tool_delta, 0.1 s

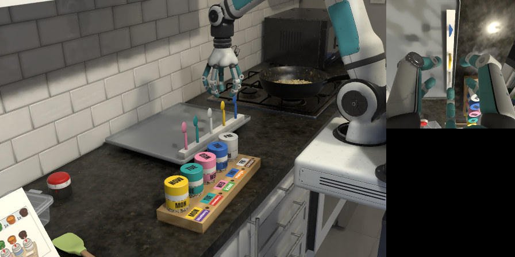R 85 439 1378, 0 100 -6, 4 -6 -100, 66, tips 0 -42 146, 39 -12 146, 24 33 146, -24 33 146, -40 -13 146. Base. Camera 616, -2 38 92, 100 4 0

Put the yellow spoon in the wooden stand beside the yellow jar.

R500500502500500500494t500504500i496501500m498497500r502498500l503501500 B500500500
